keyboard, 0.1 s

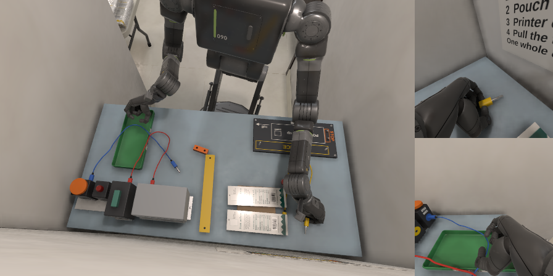R -300 864 447, -23 80 -55, -92 0 38, 13, tips 17 27 107, 17 67 108, 7 43 74, -10 40 66, -22 40 59. L 369 974 65, -9 94 -33, -97 0 25, 3, tips 18 -34 106, 18 -58 108, 6 -45 62, -10 -43 56, -22 -42 51. Base. Camera 971, -1 92 39, 100 1 0

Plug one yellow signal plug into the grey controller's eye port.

L> r5 q1 x3
